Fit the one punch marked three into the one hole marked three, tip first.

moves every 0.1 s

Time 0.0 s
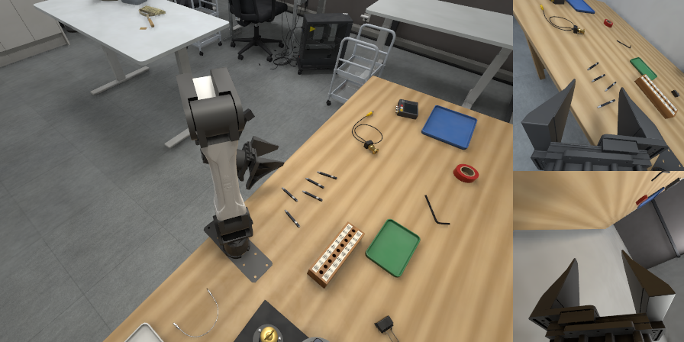C550 R632632254566534566444465575075 L520634379593536505514479403075

hold
L501501499501501502500
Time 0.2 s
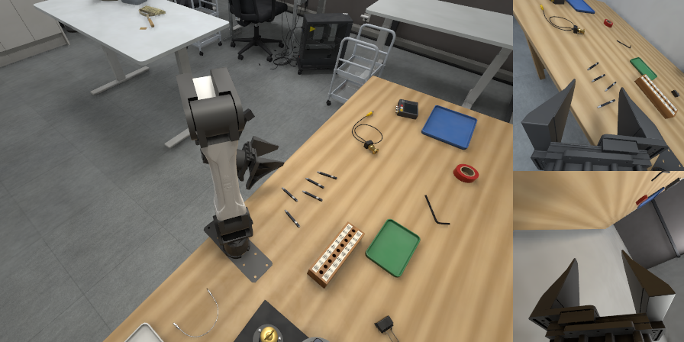C550 R632632254566534566444465575075 L520634379593536505513479403075

L502502497503503506497
L503503495506506510500
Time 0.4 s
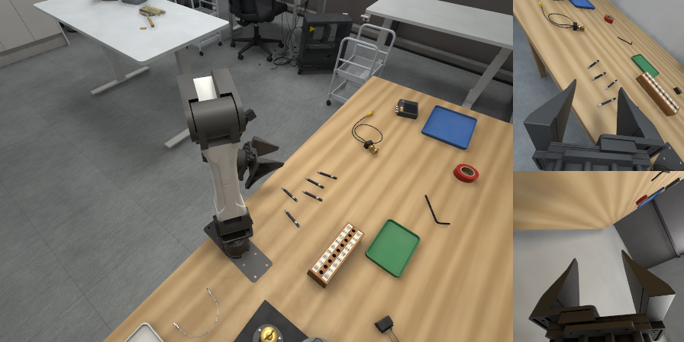C550 R632632254566534566443465575075 L520634378591540504512482402072

L504503494508508514495
L504504493509509516500
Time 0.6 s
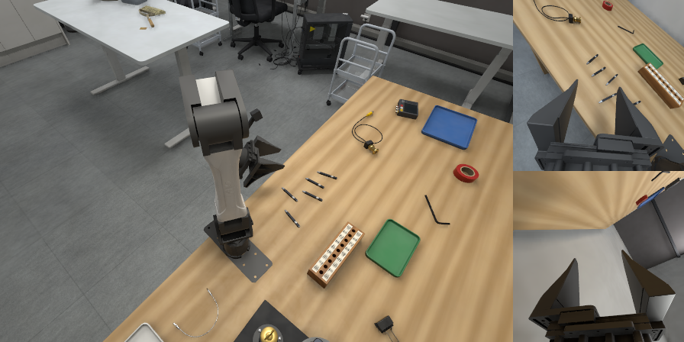C550 R632632254566534566444465575075 L521635376587549500507488401067

L504504494510509516494
L504504494510509516500
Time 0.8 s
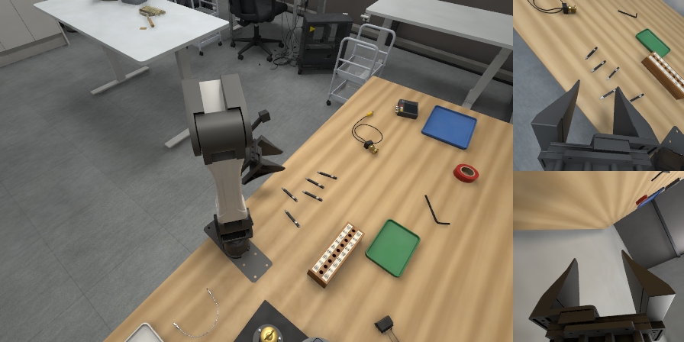C550 R632632254566534566443465575075 L522636374581559498501495400061

L505504494510508516493
L505503493510508516500
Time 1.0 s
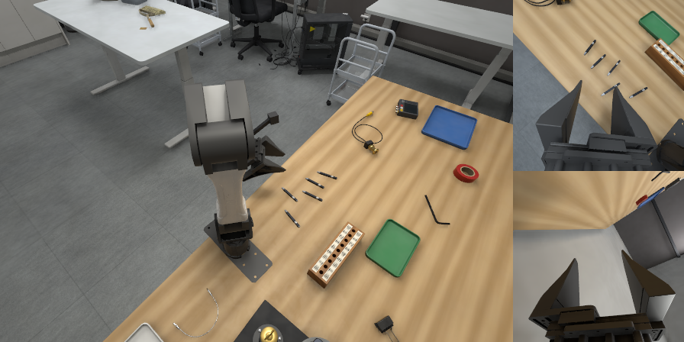C550 R632632254566534566443465575075 L523637373574568497495502400054

L505503493509509516493
L505504492509509516500
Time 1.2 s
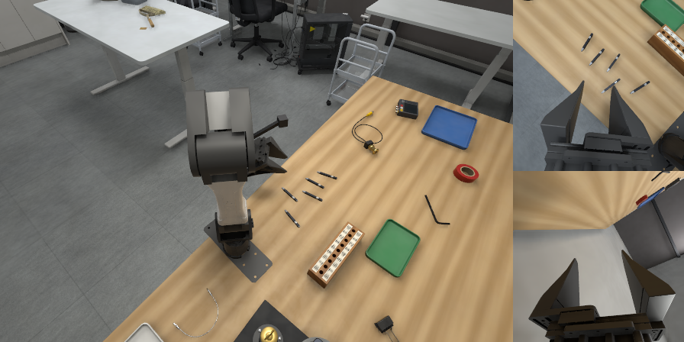C550 R632632254566534566444465575075 L524638371566575497488506401047

L506503493510509516494
L505502492510509516500
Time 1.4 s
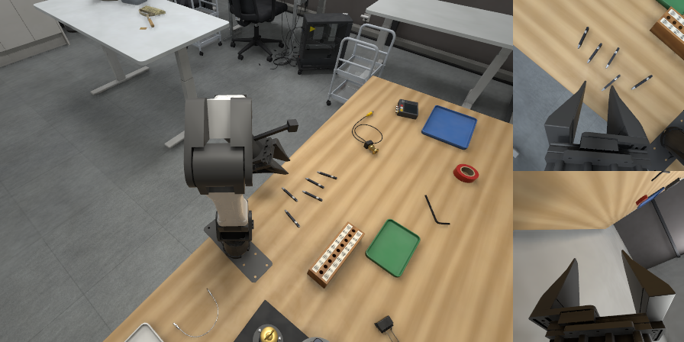C550 R632632254566534566443465575075 L525638369557582498480511403041

L505502492509508515494
L505502493509508516500
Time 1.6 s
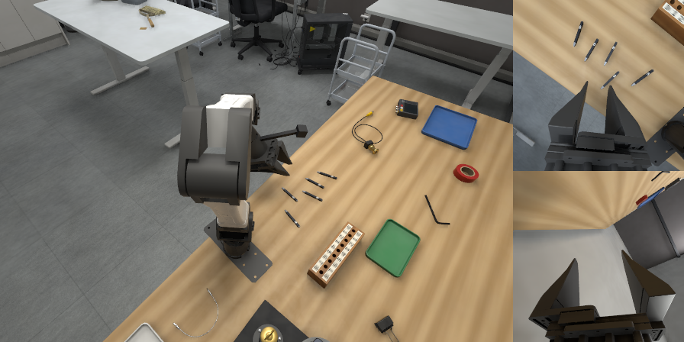C550 R632632254566534566444465575075 L526639367547588500473514405035

L505501493510509516496
L505501494510509516500
